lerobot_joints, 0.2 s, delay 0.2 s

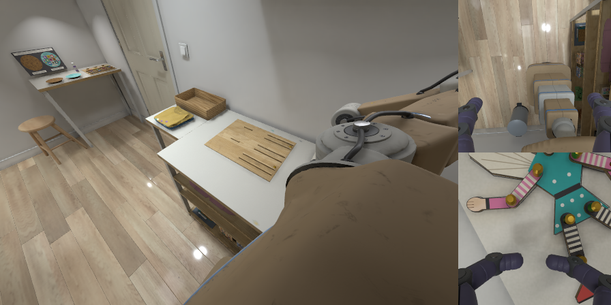R joints 70 123 -107 120 -60 -19 -70, 14 -613 47, -13 -20 -97, -90 44 3, 24, tips 0 -21 130, 0 20 130. L joints 155 0 -137 81 -59 70 -106, 384 142 410, 0 0 -100, 0 -100 0, 126, tips 0 75 146, 0 -74 147. Torso joints 512. Base. Head -50 45. Camera 70 -66 584, 45 -54 -71, -77 -64 0
{"right_j1.pos": 69.9, "right_j2.pos": 123.2, "right_j3.pos": -107.3, "right_j4.pos": 120.5, "right_j5.pos": -60.2, "right_j6.pos": -19.4, "right_j7.pos": -69.6, "right_grip.pos": 19, "right_thumb_x.pos": 0.0, "right_thumb_y.pos": -20.7, "right_thumb_z.pos": 130.0, "right_index_x.pos": 0.0, "right_index_y.pos": 20.2, "right_index_z.pos": 130.4, "left_j1.pos": 155.5, "left_j2.pos": -0.4, "left_j3.pos": -136.5, "left_j4.pos": 81.3, "left_j5.pos": -58.6, "left_j6.pos": 70.0, "left_j7.pos": -106.3, "left_grip.pos": 100, "left_thumb_x.pos": 0.0, "left_thumb_y.pos": 74.6, "left_thumb_z.pos": 146.0, "left_index_x.pos": 0.0, "left_index_y.pos": -74.0, "left_index_z.pos": 146.6, "t1.pos": 511.7, "forward.pos": 0.0, "left.pos": 0.0, "turn_left.pos": 0.0, "pan.pos": -50.1, "tilt.pos": 45.0}

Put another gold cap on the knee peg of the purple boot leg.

{"right_j1.pos": 71.1, "right_j2.pos": 110.8, "right_j3.pos": -99.2, "right_j4.pos": 116.9, "right_j5.pos": -65.9, "right_j6.pos": -11.9, "right_j7.pos": -69.0, "right_grip.pos": 19, "right_thumb_x.pos": 0.0, "right_thumb_y.pos": -20.7, "right_thumb_z.pos": 130.0, "right_index_x.pos": 0.0, "right_index_y.pos": 20.0, "right_index_z.pos": 130.4, "left_j1.pos": 155.4, "left_j2.pos": -0.2, "left_j3.pos": -136.3, "left_j4.pos": 81.6, "left_j5.pos": -58.6, "left_j6.pos": 69.7, "left_j7.pos": -106.2, "left_grip.pos": 100, "left_thumb_x.pos": 0.0, "left_thumb_y.pos": 74.6, "left_thumb_z.pos": 146.0, "left_index_x.pos": 0.0, "left_index_y.pos": -74.0, "left_index_z.pos": 146.6, "t1.pos": 512.6, "forward.pos": -0.1, "left.pos": 0.0, "turn_left.pos": 0.0, "pan.pos": -49.9, "tilt.pos": 45.0}
